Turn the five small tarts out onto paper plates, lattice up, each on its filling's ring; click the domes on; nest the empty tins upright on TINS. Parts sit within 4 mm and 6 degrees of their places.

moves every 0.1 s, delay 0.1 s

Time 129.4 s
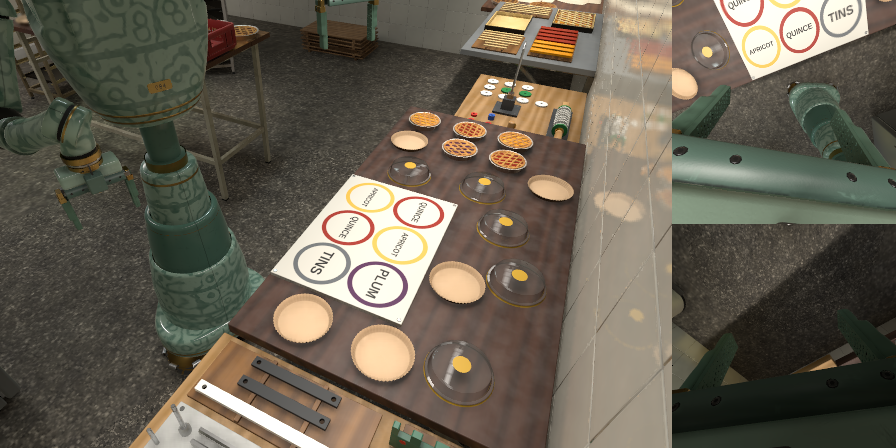C541 R378646432499600501579500562110e318612466 L507578498504600492412500453110e497522574

hold
hold
hold
R500499498498499500500
R500498494496498501500
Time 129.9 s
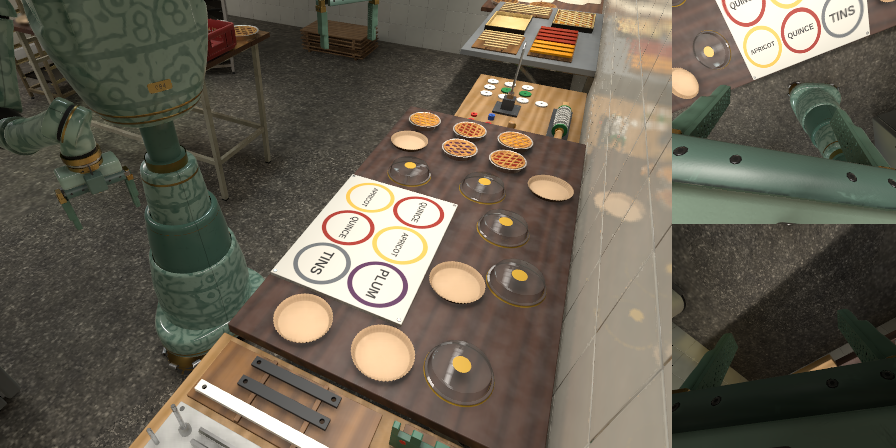C541 R378646431499600499578501562110e318612466 L507578498504600493412500453110e497522574

R501497489493496503500
R501495483490494504500e505498494
R502492479487492505500e506498495
R503488475484490506500e507497493
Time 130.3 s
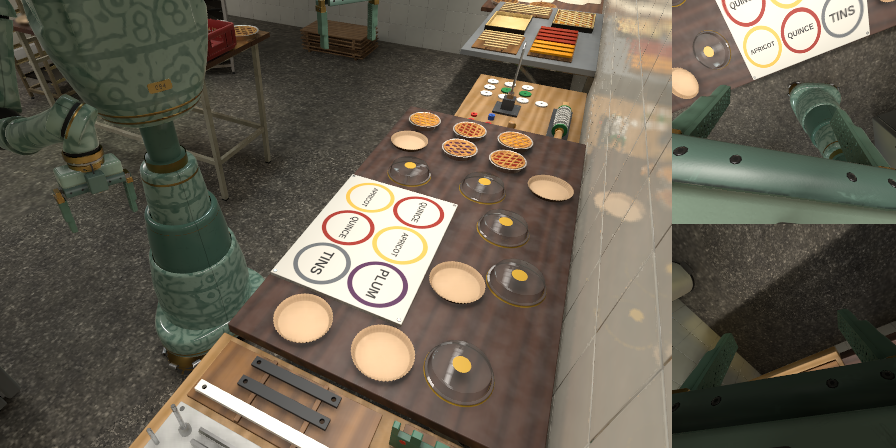C541 R379644424494599485572514568110e320611463 L507578498504600493412500453110e497522574

R504484470481489508500e507496491
R505479467478488510500e508495490
R506471464475487512500e509494489
R507463462472486514500e509493488
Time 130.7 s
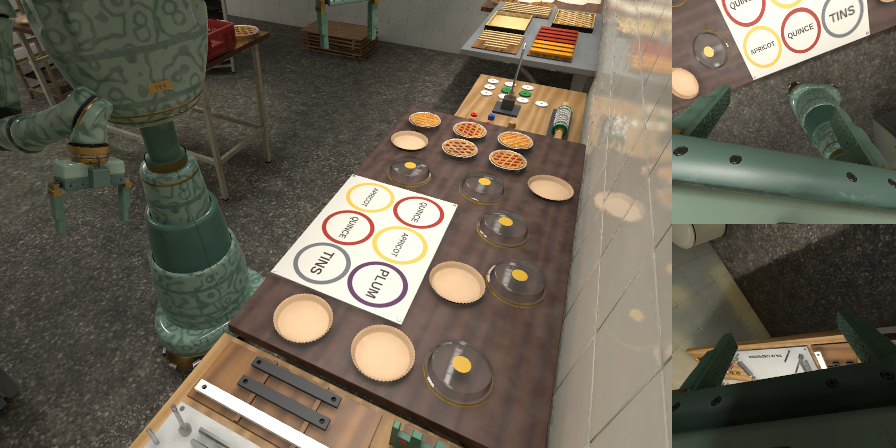C541 R381635410486587453555546570110e323609459 L507578498504600493412500453110e497522574

R505453459470486518500e508492486
R499440454467486524500e505489483
R490425450463487531500e499486479
R482410451460491539500
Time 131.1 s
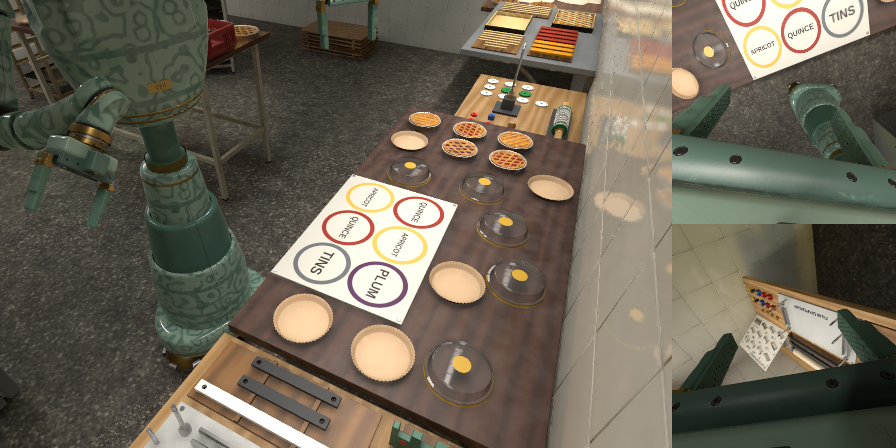C541 R380610390476546415516589544110e325604451 L507578498504600492412500453110e497522574

R480398460459497546500
R483389477458504550500
R488385497457511553500e487475475
R494387518457520554500e484471474
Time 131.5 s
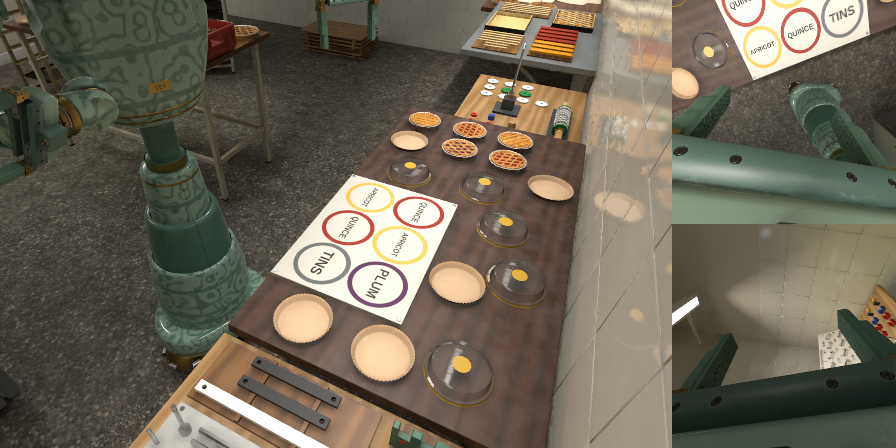C541 R374563379468467411446584488110e321595440 L507578498504600492412500453110e497522574

R501395537456529553500e484470477
R510410554454538550500e483470480
R519431566451545546500e482469482
R526455572449552539500e481469484
